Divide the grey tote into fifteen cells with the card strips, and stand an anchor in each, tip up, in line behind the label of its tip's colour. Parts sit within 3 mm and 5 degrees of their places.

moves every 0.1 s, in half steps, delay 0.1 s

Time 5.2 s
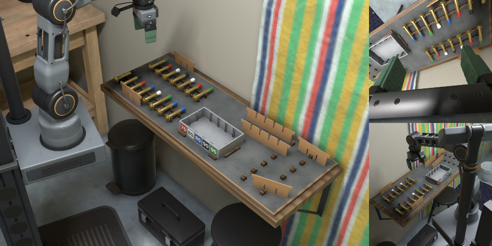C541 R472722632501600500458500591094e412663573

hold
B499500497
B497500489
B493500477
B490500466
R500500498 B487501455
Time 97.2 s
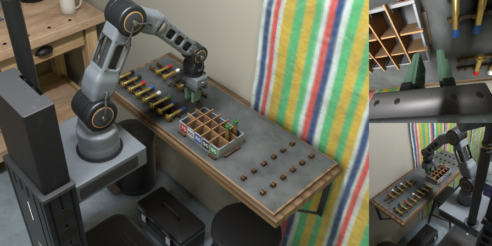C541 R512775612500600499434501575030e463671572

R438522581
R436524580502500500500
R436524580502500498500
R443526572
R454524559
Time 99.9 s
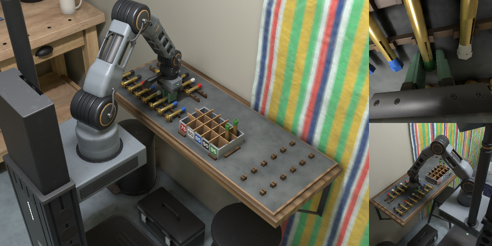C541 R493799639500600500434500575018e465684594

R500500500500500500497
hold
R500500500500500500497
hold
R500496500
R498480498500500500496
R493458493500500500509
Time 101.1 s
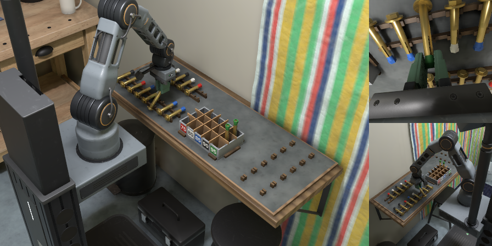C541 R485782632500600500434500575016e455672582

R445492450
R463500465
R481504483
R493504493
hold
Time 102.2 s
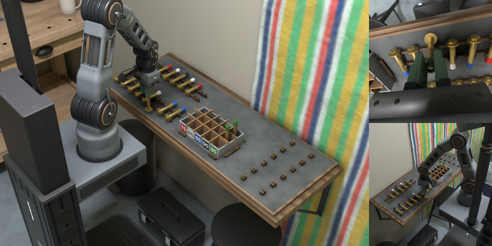C541 R472777621500600500434500575016e446666569

R547432459
R568458445
R578482434498500500500
R583496429
R583500429498500500500
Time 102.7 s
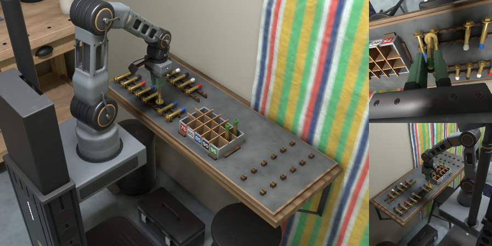C541 R488761607499600500434500575015e443663556

R583500427
R585498429498500502500
R585498429
R583500429
R583500427498500500500
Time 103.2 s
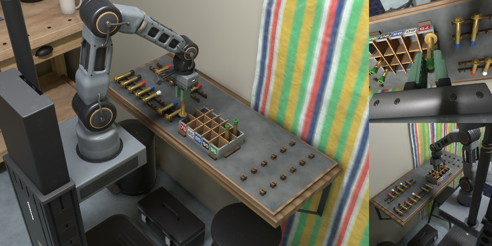C541 R508761590498600499434499575015e449664556

R583500427
R581500426498500500500
R577500426
R571502429
R557502439
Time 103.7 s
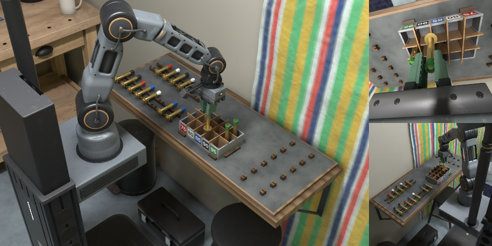C541 R532760568498600498434500575015e464668554

R533502463
hold
R502500500
hold
R500504500
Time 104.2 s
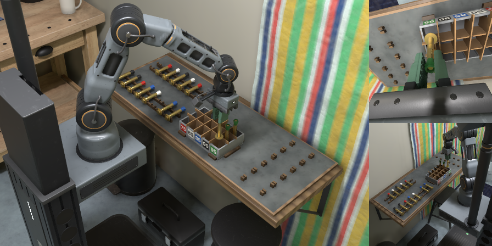C541 R538761561498600497434501575015e467669553

R500522500
R500542502500500498500
R500560500
R500566500
R500556500
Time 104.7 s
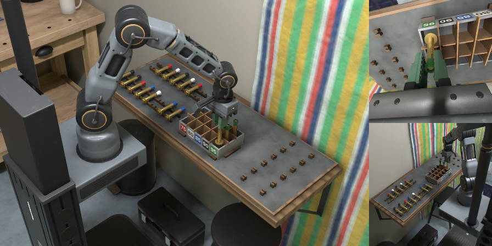C541 R538771561499600498434501575015e473672554

R500536500
R498514500
hold
hold
hold
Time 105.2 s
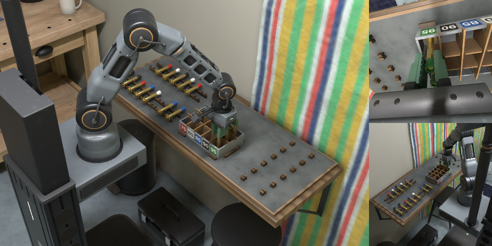C541 R538778561499600498434501575015e475673554

R500500500500500500510
R500500500500500500508
hold
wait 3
R500480502
R502446502
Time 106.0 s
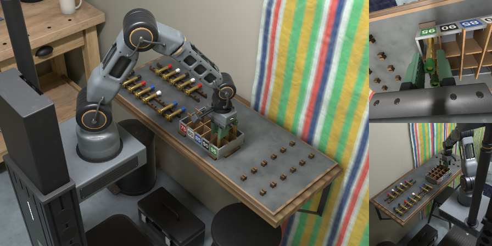C541 R538777561499600498434501575023e474673554

R496434524
R486452557
R480478584
R476500595
R475512599
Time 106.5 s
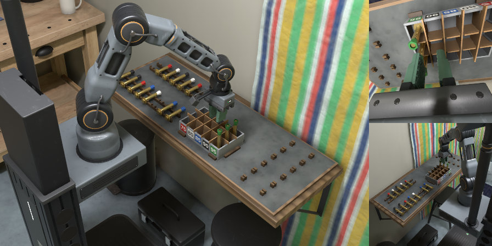C541 R535766572499600498434501575023e468670557

R477516600502500500500
R477516602
R475516599502500498500
R475518599502500498503
R477516600
